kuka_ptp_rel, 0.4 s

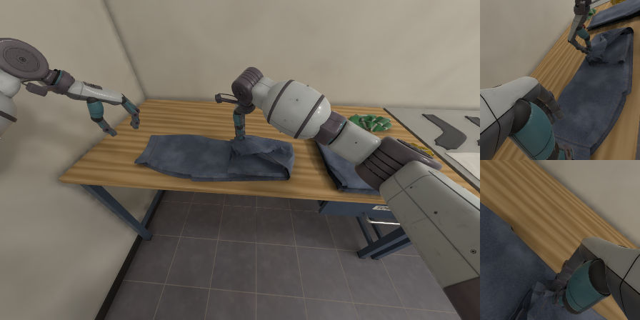R joints 103 19 -69 86 52 -88 50, 827 59 890, -22 -3 -98, 96 15 -22, 0, tips 21 46 154, 31 63 155, 6 62 155. L joints 72 72 -23 102 92 -76 -20, 688 468 1001, -1 1 -100, -76 64 1, 50, tips 22 -22 153, 30 -93 155, 5 -93 155. Torso joints 373. Base. Head 5 45. Camera 236 7 1325, 70 6 -71, 9 -100 0

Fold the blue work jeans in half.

R: PTP_REL {A1 1.19, A2 2.94, A3 0.23, A4 6.13, A5 -2.12, A6 -1.19, A7 4.35}
R: GRIP(0.3)
L: GRIP(49.9)
